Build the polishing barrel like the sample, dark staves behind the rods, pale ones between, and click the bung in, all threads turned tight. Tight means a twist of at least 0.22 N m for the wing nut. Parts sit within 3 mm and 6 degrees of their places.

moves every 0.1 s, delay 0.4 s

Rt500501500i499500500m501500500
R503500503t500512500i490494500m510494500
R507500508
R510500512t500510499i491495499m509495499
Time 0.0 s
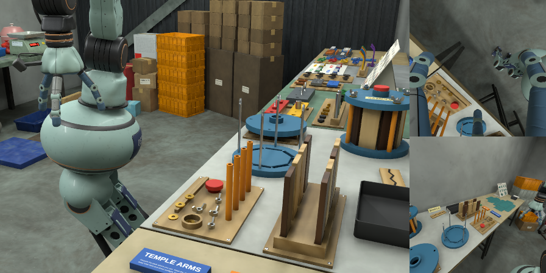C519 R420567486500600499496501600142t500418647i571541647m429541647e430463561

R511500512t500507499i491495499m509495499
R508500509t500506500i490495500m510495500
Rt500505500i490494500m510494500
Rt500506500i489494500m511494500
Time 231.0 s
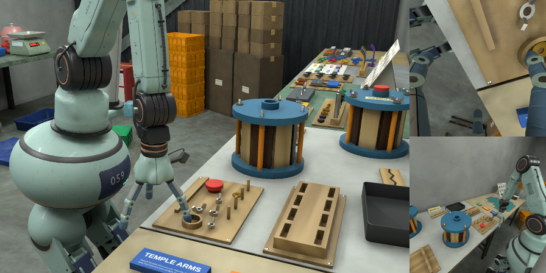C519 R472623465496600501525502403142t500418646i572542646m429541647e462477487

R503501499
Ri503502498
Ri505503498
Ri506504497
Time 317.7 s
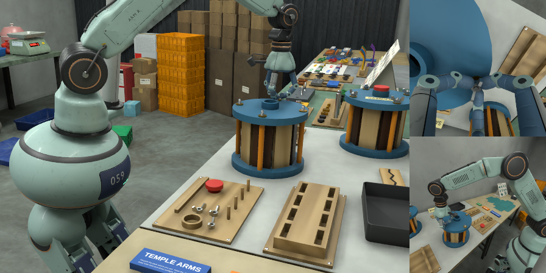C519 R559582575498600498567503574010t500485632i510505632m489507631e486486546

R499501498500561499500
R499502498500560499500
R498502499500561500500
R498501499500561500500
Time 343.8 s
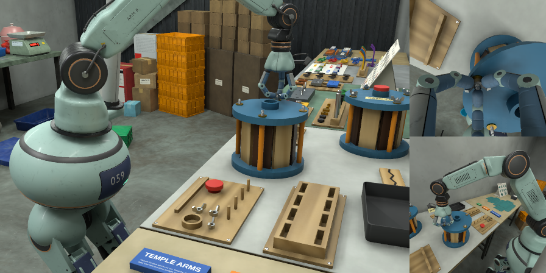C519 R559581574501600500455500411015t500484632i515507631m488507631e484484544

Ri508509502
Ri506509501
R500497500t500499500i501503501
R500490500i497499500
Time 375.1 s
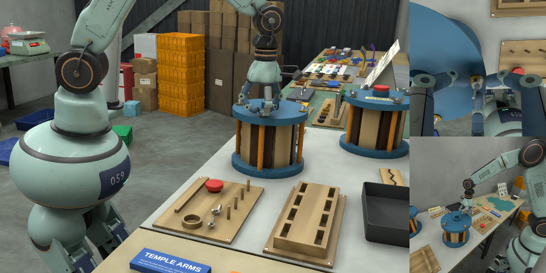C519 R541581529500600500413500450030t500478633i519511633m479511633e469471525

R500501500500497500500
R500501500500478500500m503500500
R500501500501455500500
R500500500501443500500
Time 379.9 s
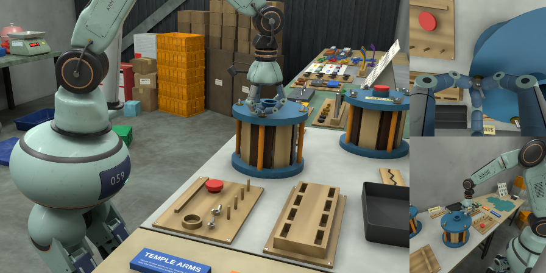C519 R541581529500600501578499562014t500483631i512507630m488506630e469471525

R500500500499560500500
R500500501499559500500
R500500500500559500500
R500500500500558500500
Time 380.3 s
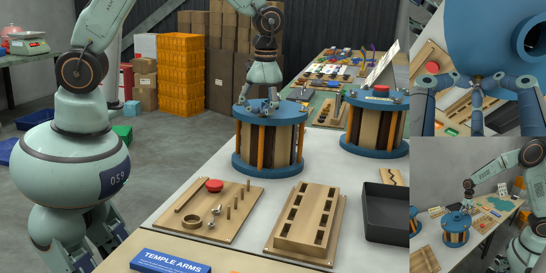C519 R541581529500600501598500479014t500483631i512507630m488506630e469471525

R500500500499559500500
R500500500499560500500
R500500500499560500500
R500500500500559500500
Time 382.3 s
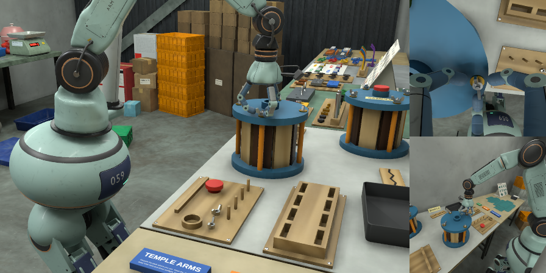C519 R541582529500600500448500415035t500474632i522513633m478512633e469471525

R500500500500444500500
R500500500500444501500
R500500500500444501500
R500500500501444500500
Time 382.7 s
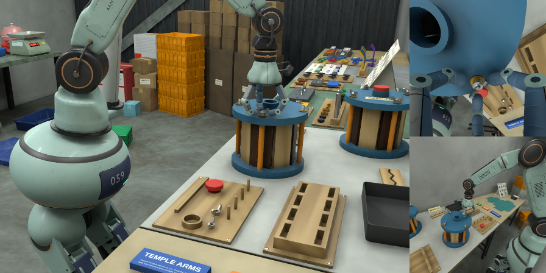C519 R541582529501600500527500404035t500474632i522513633m478512633e469471525

R500500500501445500500
R500500500500444500500
R500500500500444500500
R500500500501445500500
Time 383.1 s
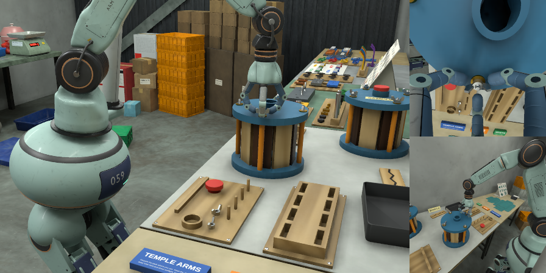C519 R541582529500600500584500446036t500474632i522513633m478512633e469471525

R500500500501444501500
R500500500500444501500
R500500500500444500500
R500500500500444500500
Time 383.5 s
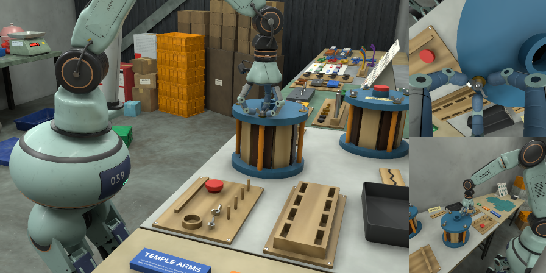C519 R541582529501600501594499535036t500474632i522513633m478512633e469471524

R500500500500445500500
R500500500501445500500
R500500500501444500500
R500500500500444500500t500505500i496498500m505498500
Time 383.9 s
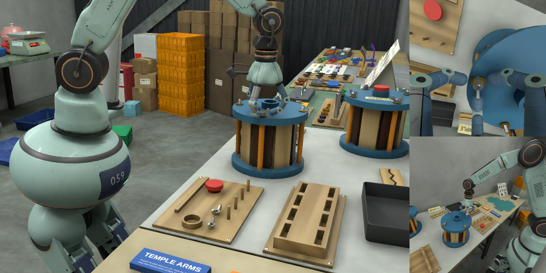C519 R541582529500600500537500593036t500474632i522513633m478512633e469471525

R500500500500445500500
R500500500500447500500i500500499m505498500
R501500500500465500500t500503500i501500499m505497499
R500500500500486500500t500503501m504497500
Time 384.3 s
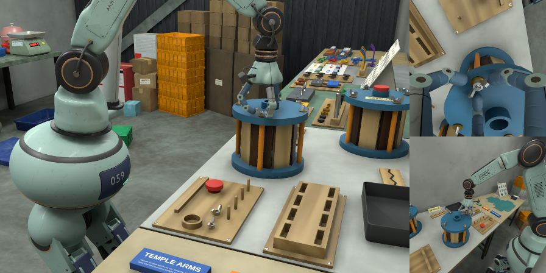C519 R541582529500600500456500590034t500475632i522513633m479512633e469471525

R500500500t500503500
Rt500504500
Rt500501499i497498499m503499498
R500500500500503500500t500503497i493495497m506496496
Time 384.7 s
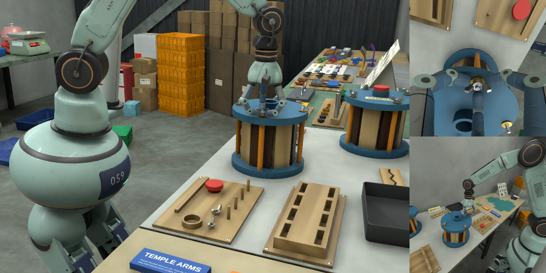C519 R541582529500600500417500556026t500480633i521513632m485509632e469471525

R500500500500522500500t500504497i491495496m508496495
R500500500500544500500t500501499i496498499m503498498
R500500500500555500500t500501500i497500499m504498498
R500500500500558500500t500501499i496500498m505497496
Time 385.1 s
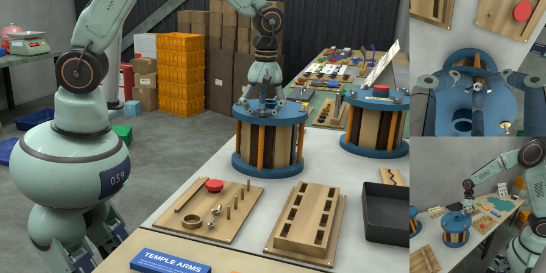C519 R541582529500600500417500556022t500483632i520512632m487508632e469471525

R500500500499559500500i495499497m506496496
R500500500499559500500t500503498i494498497m507496495
R500500500500558500500i493498496m508495494
R500500499500559500500
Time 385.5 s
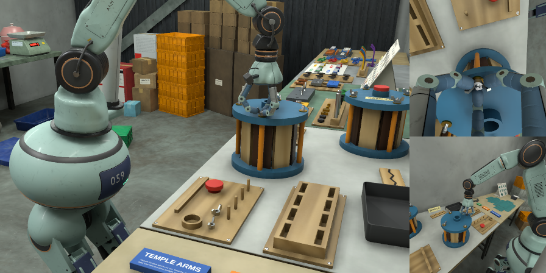C519 R541582529500600501478499597016t500485631i517508631m488507631e469471525

R500500499500559500500t500505498i491497496m510494494
R500500500499559500500
R500500500499559500500t500505498i490498496
R500500500500558500500
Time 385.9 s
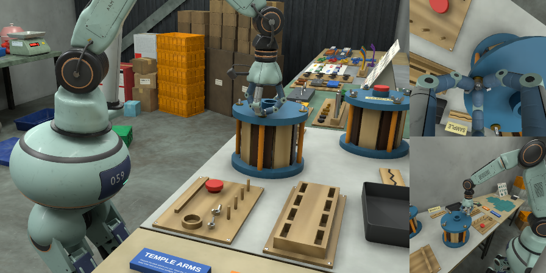C519 R541582529500600500560500580015t500486630i517508630m489507631e469471525

R500500500500558500500t500504498i492500496m508494494
R500500500500558500500t500503499i493500497m507495495
R500500500500558500500t500502499i495501498m506496496
R500500500500558500500t500501500m505496497
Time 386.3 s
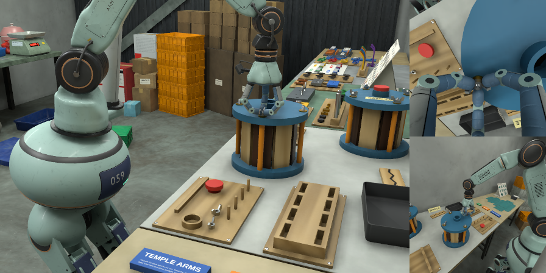C519 R541582529500600500600500505014t500486631i517507631m489507632e469471525

R500500500499559500500i496502499
R500500500499559499500t500501500i497503499m504497498
R500500500499558499500t500499500m503497498
R500500500500558500500i498503499
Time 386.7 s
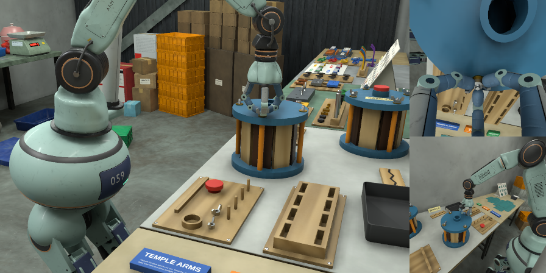C519 R541582529500600500577500436014t500486631i517507631m489507632e469471525

R500501500500558500500m503498498
R500500500499558500500i498501499m502498498
R500500500499559500500i499500500m501499499
R500500500500556499500i501500500m499501500
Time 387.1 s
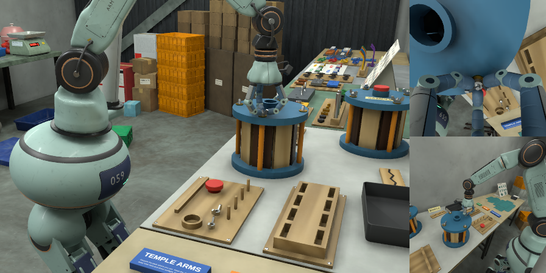C519 R541582529500600500489500401015t500485631i517508631m488507632e469471525

R500500500500536499500t500497500i502502500m497502500
R500500500500515500500t500495500i504504500m496502500
Rt500491501i507507501m490505500
Ri508508501m492505500
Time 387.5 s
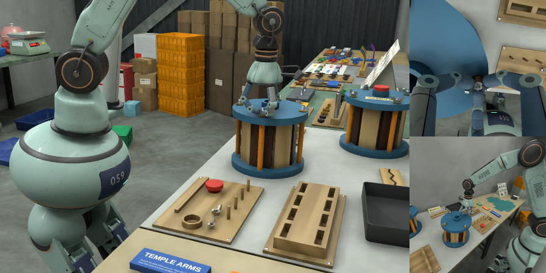C519 R541582529500600500424499435016t500485631i517508631m488507632e470471525

Rt500495501i507507501
Ri500501501
R500500500500489500500i496498500
R500500500500467500500
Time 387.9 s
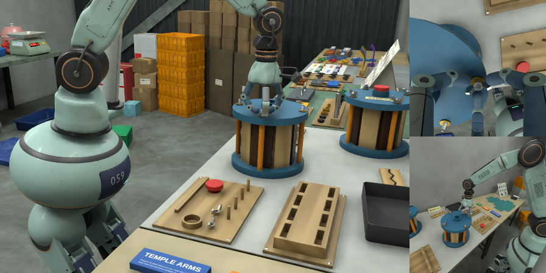C519 R541582529500600500411500454030t500478632i523512632m482510632e470471525

R500501500500450500500i497498500
R500501500500444500500
R500501500500443500500
R500500500501443500500
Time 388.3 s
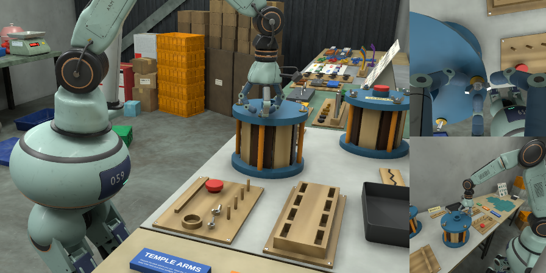C519 R541582529500600500424500436036t500475632i523514632m478513632e469471525

R500500500501443500500
R500500499500443500500
R500500500500443500500
R500500500500444501500
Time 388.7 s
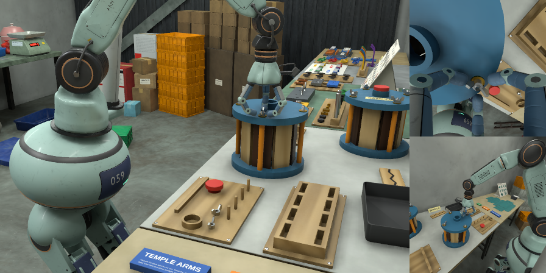C519 R541582529500600500497500400035t500474633i522513633m478513632e469471525

R500500500500444501500
R500500500501442500500
R500500500501444500500
R500500500500443500500
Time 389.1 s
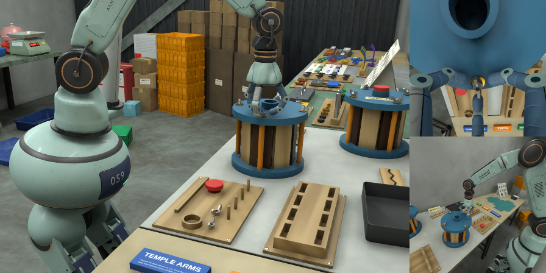C519 R541582529501600500565499424035t500475633i522513633m478513632e469471525

R500500500500443500500
R500500500500444501500
R500500500500443501500
R500500500501443500500
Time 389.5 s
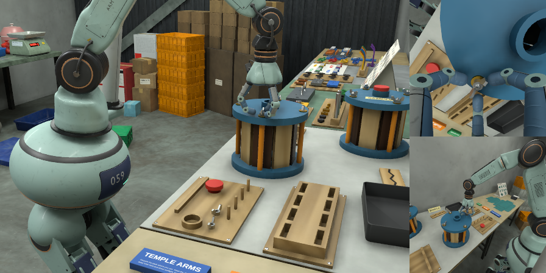C519 R541582529501600500600499499035t500475633i522513633m478513632e469471525

R500500500501444500500
R500500500500444500500
R500500500500443500500
R500500500500443500500
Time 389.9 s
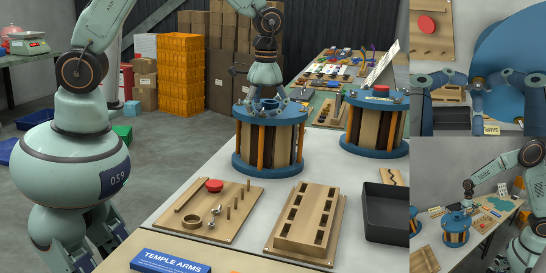C519 R541582529500600500567500574036t500475633i522513633m478513632e470471525

R500500500500443500500
R500500500500443500500
R500500500500443501500
R500500500501443501500
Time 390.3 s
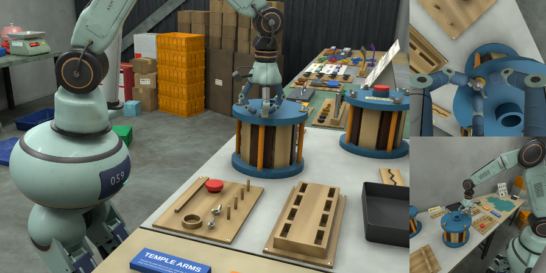C519 R541582529500600500490500599036t500475633i522513633m478513632e469471525

R500500500501454500500t500504500i495497500m499500500
R500500500500475499500
Rt500504500
Rt500503500i495497500
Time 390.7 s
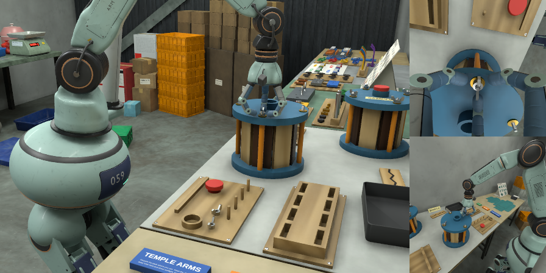C519 R541582529499600500413499550036t500475633i522513633m478513632e470471525

Rt500503500i495497500
Rt500503500i495497500
Rt500503500i500500499
Rt500503500
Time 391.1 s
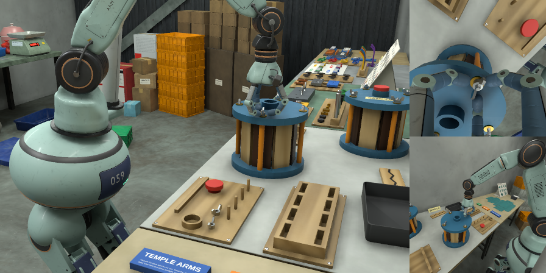C519 R541582529500600500404500529030t500479633i518510633m477513632e470471525

Rt500504500
hold
Rt500504500
Rt500499500
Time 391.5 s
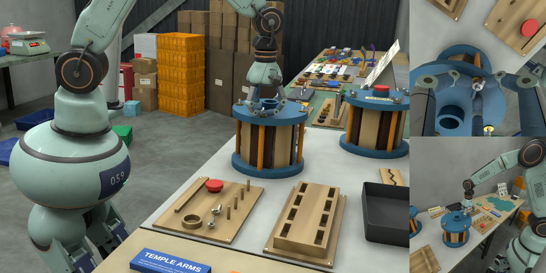C519 R541582529500600500404500530025t500482633i515509633m477513632e469471525

Rt500504496i492495495m508496496
Rt500510492i485491488m516491490
Rt500515489i480488483m521488485
Ri483488485m514492491
R500499501500510500500t500512493i485489488m505493497
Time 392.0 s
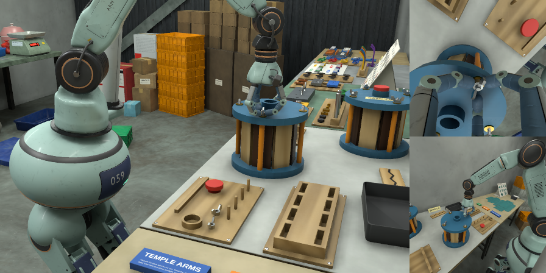C519 R541582529500600500405500530022t500486632i514509632m478513632e470471525

R500499500500530500500t500511494i487490489m503493498
R500499500500546501500t500512492i485489486m504491496
R500500500500552501500i485489486m504491496
R500500501499553500500t500511492i487490487m502492497
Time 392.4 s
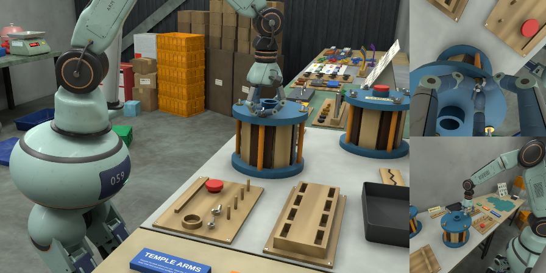C519 R541582529500600500405500531012t500487631i511508631m489510627e470471525

R500500501499553500500t500512492i485489486m504490496
R500500500500553500500t500511492i487490487m502491497
R500499500500554500500t500513491i485489485m503490496
R500499500500553500500t500512491
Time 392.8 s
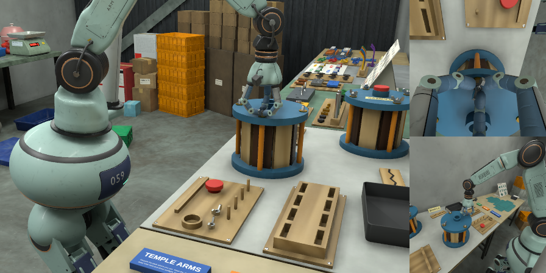C519 R541582529500600500454500589011t500487631i511507632m489510627e470471525

R500499500500553500500t500510493i488491488m499490498
R500499500500554500500t500511492i487491487m500489497
R501499500500554500500t500513491i485490485m502488496
R501499500500553500500t500515489i483490483m503486494
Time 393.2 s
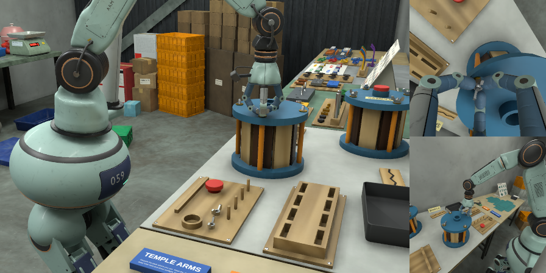C519 R541582529500600500529500596011t500487632i512506632m490511627e469471525

R501499500500553500500i482490482m504485493
R500500500500543500500t500516488m503485494
R500499500501523500500t501515489
hold
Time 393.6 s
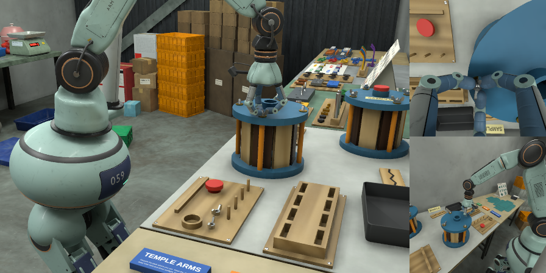C519 R541582529500600500584500555011t500487632i512505632m490511628e469471525

Rt501515489i482492483m502484494
R500500499t501516487
hold
R500500499500503499500m501483493
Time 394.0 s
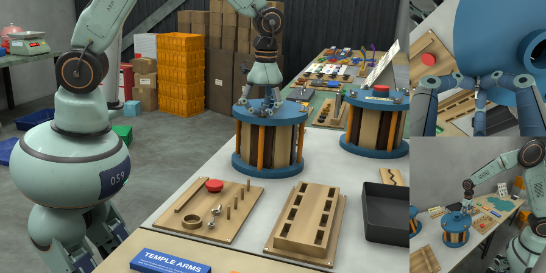C519 R541582529500600500600500509011t500487632i512504632m491511628e470471525

R500500499500518499500
R501500499500536499500t501515488m501482493
R501500499500546500500
R501500499500546500500
R501500499500531499500t501516488i482494484m500481493
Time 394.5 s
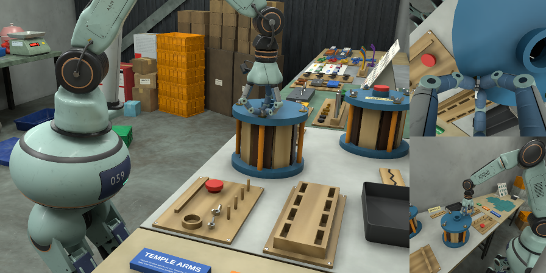C519 R541582529500600500600500505011t500487632i512504632m490511628e470471525

hold
hold
R500500499
R500500499499504499500
